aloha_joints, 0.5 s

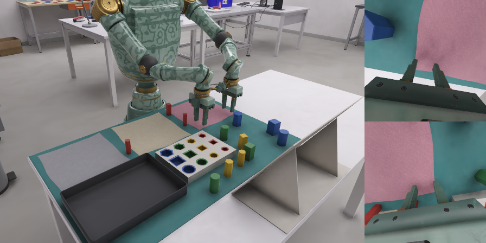R joints 43 -15 -6 62 129 123 60, 548 -91 779, 0 0 -100, 100 0 0, 40. L joints 63 12 -68 61 87 -102 -13, 550 94 781, 0 0 -100, -100 0 0, 40. Torso joints 320. Base. Camera 1281 -857 1367, -65 58 -49, 66 75 1
[1.107, 0.205, -1.194, 1.073, 1.511, -1.788, -0.230, 0.36, 0.753, -0.261, -0.109, 1.078, 2.249, 2.141, 1.044, 0.36, 0.320, 0.000, 0.000, 0.000]

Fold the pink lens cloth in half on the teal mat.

[1.094, 0.199, -1.196, 1.053, 1.490, -1.761, -0.252, 0.36, 0.744, -0.266, -0.093, 1.062, 2.258, 2.100, 1.059, 0.36, 0.320, 0.000, 0.000, 0.000]
